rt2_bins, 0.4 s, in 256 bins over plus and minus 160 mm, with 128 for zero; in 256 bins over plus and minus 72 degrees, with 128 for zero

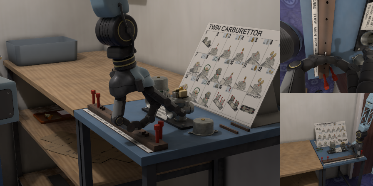R 572 9 834, 23 -4 -97, 95 -18 23, 0, tips 0 -12 157, 30 114 165, 0 6 159, -30 116 165. Base. Camera -172 -953 1232, 59 77 -24, 79 -62 -3

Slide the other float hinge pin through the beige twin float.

0 167 129 162 123 102 129 255 128 128 129 128 128 128 128 127 128 128 128 128 128 128 128
